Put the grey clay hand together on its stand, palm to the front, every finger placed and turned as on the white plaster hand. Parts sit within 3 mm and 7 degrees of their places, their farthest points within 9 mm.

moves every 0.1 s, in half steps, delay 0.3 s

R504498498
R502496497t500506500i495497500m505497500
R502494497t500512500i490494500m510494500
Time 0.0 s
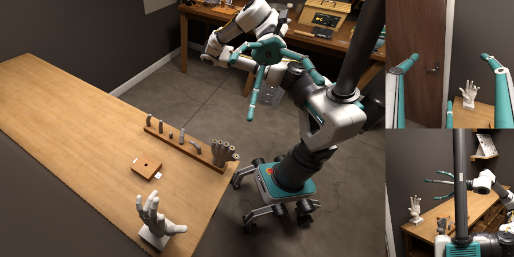C549 R540558332471507405415544529175t500404700i583548700m417548700e528604464

R502492497t500512500i490494500m510494500
Rt500511500i491495500m509495500
R504496498t500511500i490495500m510495500
Rt500511500i490495500m510495500
Rt500511500i491495500m509495500
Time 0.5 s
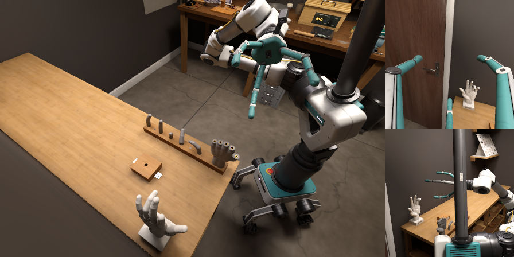C549 R540557332471507405415544529157t500415700i574542700m426542700e528603464

Rt500511500i491494500m509494500
Rt500511500i491494500m509494500
Rt500511500i490494500m510494500
R505498496t500511500i490494500m510494500
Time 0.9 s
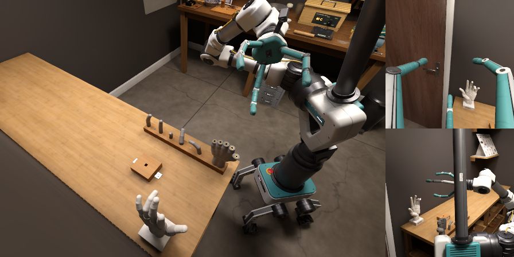C549 R540557332471507405415544529128t500431700i561536700m439536700e528603464

R505496496t500511500i490494500m510494500
Rt500511500i490494500m510494500
Rt500512500i490494500m510494500
Rt500512500i490494500m510494500
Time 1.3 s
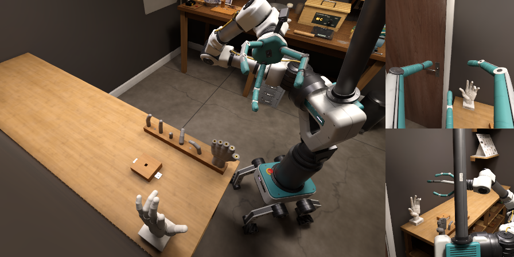C549 R540557332471507405415544529099t500445700i549528700m451528700e528603464

Rt500512500i489494500m511494500
Rt500502500i498499500m502499500
Rt500510498i487493498m513493498
Rt500503500i497499500m503499500
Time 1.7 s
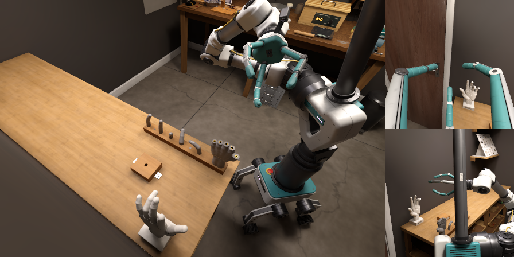C549 R540557332471507405415544529073t500458700i538522700m462522700e528603464

R502500497t500507498i491495498m509495498
Rt500498501i502501501m498501501
hold
Re512508511
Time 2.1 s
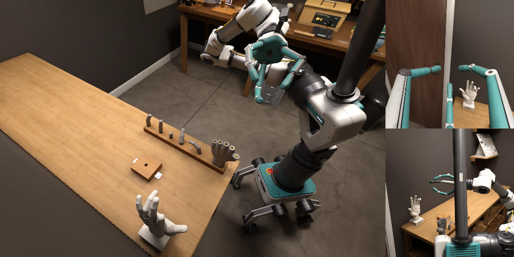C549 R540557332471507405415544529049t500469699i527515699m473515699e528603464

hold
Re518506516
Re520508517
Re523506519
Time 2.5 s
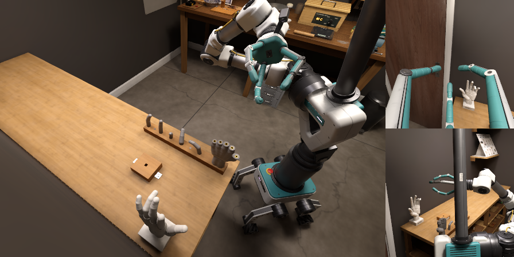C549 R540557331471507405415544529053t500467700i528516700m472516700e528603464

R504500498e527506521
R502502497e528504523
Re531504522
Re533502523
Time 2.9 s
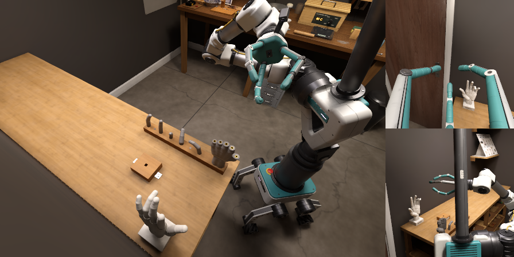C549 R540557332471507405415544529053t500467700i528516700m472516700e532602466

Re537500524
Re540498526
Re542496527
Re545494527
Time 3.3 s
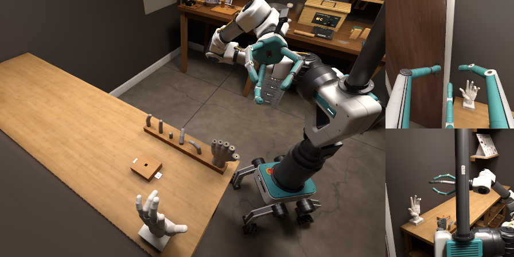C549 R540557331471507405415544529053t500467700i528516700m472516700e535602468

Re546492528
Re547488526
Re547486526
Re547484526
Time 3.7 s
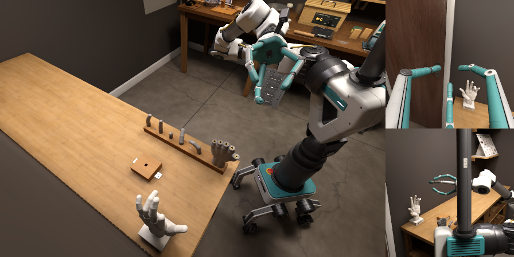C549 R540557331471507405415544529053t500467700i528516700m472516700e541600472

Re547484526
Re546482525
Re544480524
Re543478523
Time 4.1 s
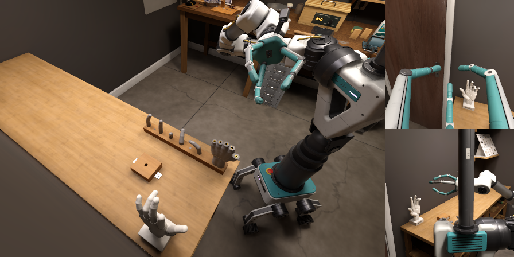C549 R540557331471507405415544529053t500467700i528516700m472516700e548597475

Re543476523
Re542474520
Re542472520
Re542470520
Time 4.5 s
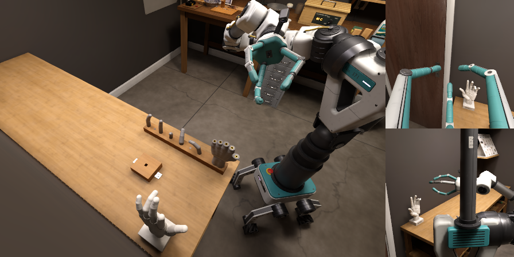C549 R540557331471507405415544529053t500467700i528516700m472516700e556592479

Re541468522
Re539468521
Re536466518
Re534466517
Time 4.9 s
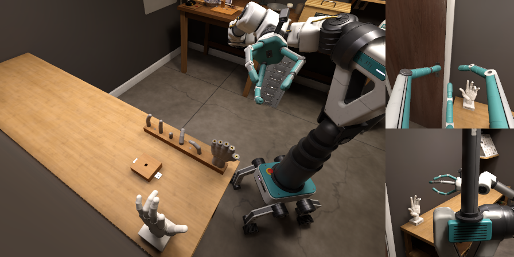C549 R540557331471507405415544529053t500467700i528516700m472516700e561589481

Re533464516
R504498498e533464516
Re531462515
Re530460514
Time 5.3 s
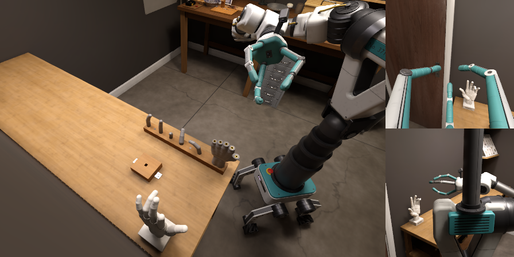C549 R540557331471507405415544529053t500467700i528516700m472516700e566584483

R505498496e527458514
Re525458513
Re523458512
Re523456512
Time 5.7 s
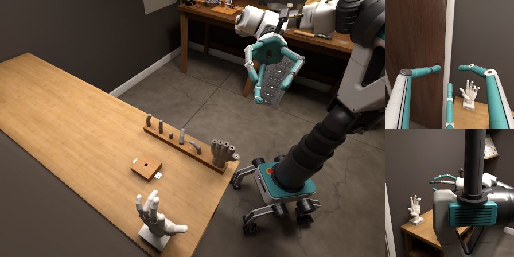C549 R540557332471507405415544529053t500467700i528516700m472516700e572576485

Re521452512
Re519452511
Re517452510
Re515454510
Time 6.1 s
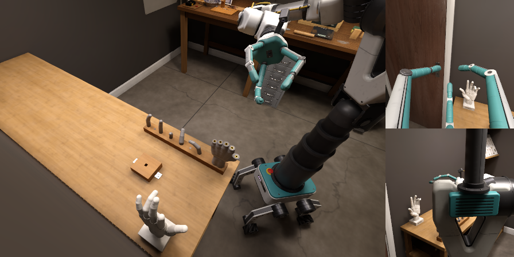C549 R540557332471507405415544529053t500467700i528516700m472516700e575570486

Re511458508
R505496496e509462509
Re507466507
Re504466508
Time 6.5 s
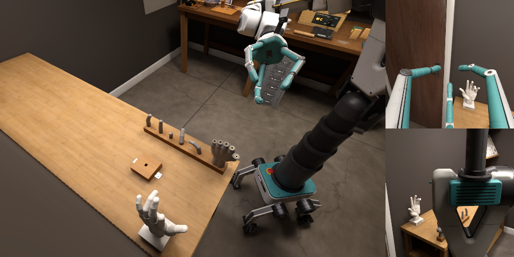C549 R540557332471507405415544529053t500467700i528516700m472516700e578563487

Re503470507
Re503472507
hold
Re501478506
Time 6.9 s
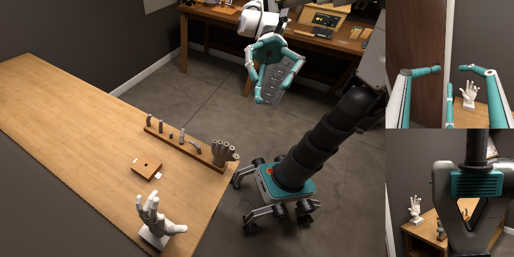C549 R540557332471507405415544529053t500467700i528516700m472516700e578560487

hold
hold
hold
hold
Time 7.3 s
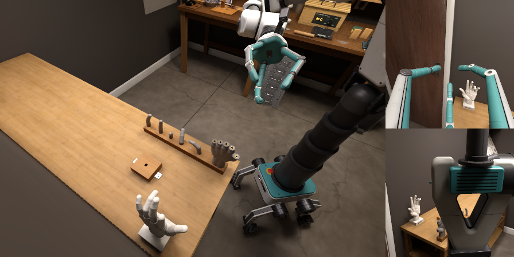C549 R540557332471507405415544529053t500467700i528516700m472516700e579558487

B500499502
B500494509
B500487519
B501480529
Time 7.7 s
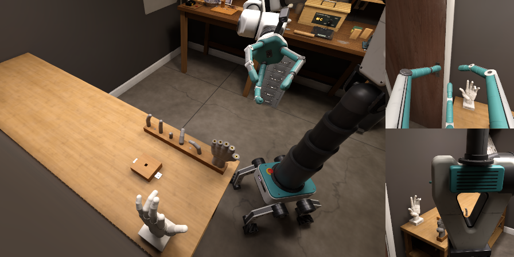C549 R540557332471507405415544529053t500467700i528516700m472516700e579557487

B501474538
B502468546
B502463554
B503459561
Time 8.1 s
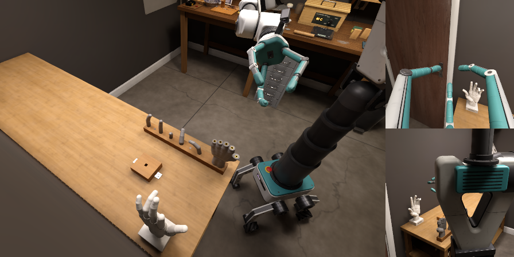C549 R543557329479507402413544522053t500467700i528516700m472516700e568556489

B503456568
B504452573
B505449576
B505447579
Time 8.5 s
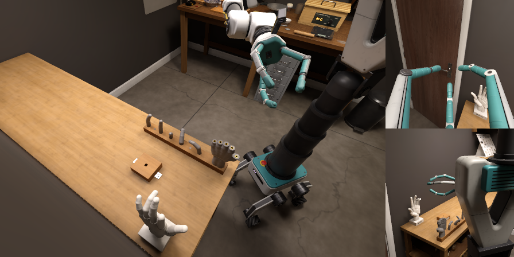C549 R548557328497507400410544506053t500467700i528516700m472516700e545556489

B505447580
B505447580
B505447579
B504449577
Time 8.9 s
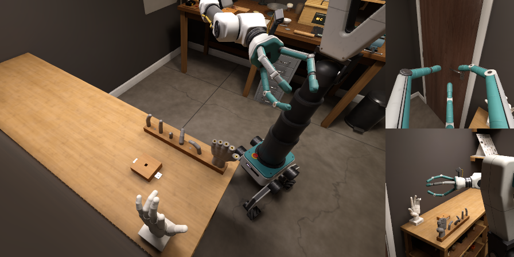C549 R556557327521507402412544484053t500467700i528516700m472516700e514556482

B504451574
B504455569
B503458563
B502463556
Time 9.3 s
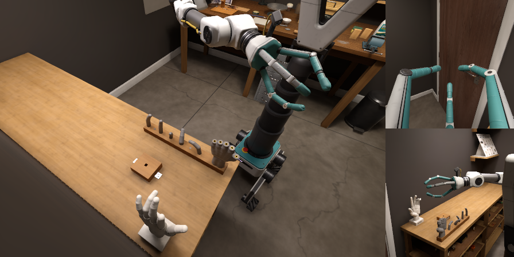C549 R562557327540507409417544466053t500467700i528516700m472516700e493557472

B502468548
B502474539
B501480530
B500486521
